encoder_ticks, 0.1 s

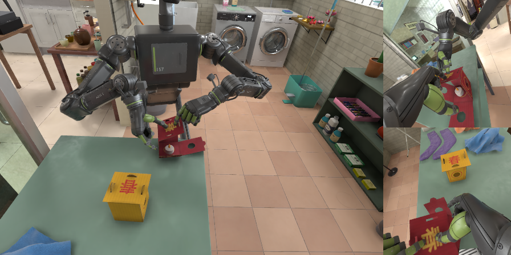R joints 44 41 -37 128 49 -93 118, 455 -106 109, 13 73 -67, 72 -54 -44, 51, tips 15 1 125, 15 92 125, 6 43 74, -10 40 66, -21 39 60. L joints 58 39 -53 112 91 -58 -15, 416 5 126, -2 -36 -93, -22 91 -34, 52, tips 15 -1 125, 15 -94 125, 6 -43 75, -10 -40 66, -21 -39 59. Torso joints 333. Base. Camera 1010 -165 619, -73 24 -64, 26 96 6
2546,2515,1626,3503,2606,994,3386,51,15,1,125,15,92,125,6,43,74,-10,40,66,-21,39,60,2712,2487,1440,3324,3088,1385,1874,52,15,-1,125,15,-94,125,6,-43,75,-10,-40,66,-21,-39,59,333,0,0,2048

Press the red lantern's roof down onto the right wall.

2547,2515,1626,3502,2607,994,3386,51,15,1,125,15,92,125,6,43,74,-10,40,66,-21,39,59,2727,2480,1432,3316,3087,1362,1885,49,15,-2,124,16,-88,127,6,-43,75,-10,-40,66,-21,-40,59,332,0,0,2048
